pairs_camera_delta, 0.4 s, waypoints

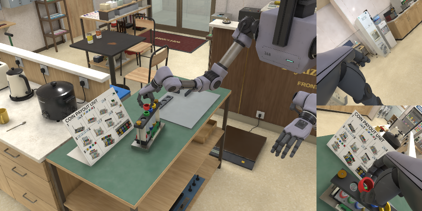R -66 0 1573, 3 84 54, -95 -14 27, 30, tips 14 23 124, 22 69 125, 5 68 125, -12 42 56, -28 40 51. L 487 171 1107, -26 90 35, 73 -6 68, 96, tips 15 12 123, 26 -105 124, 5 -106 125, -16 -106 122, -40 -102 103. Base. Camera 1116, -3 -84 -53

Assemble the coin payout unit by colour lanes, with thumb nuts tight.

R: position x=-18 y=+32 z=+20 rotation rx=-1.0 ry=+3.1 rz=+2.7 grip=-15 thumb thumb_x=+1 thumb_y=+14 thumb_z=-3 index index_x=-1 index_y=-8 index_z=-2 middle middle_x=+0 middle_y=-5 middle_z=-1 ring ring_x=+0 ring_y=-1 ring_z=+1 little little_x=+0 little_y=+0 little_z=+0 | base forward=+0 left=+0 turn_left=+0.0
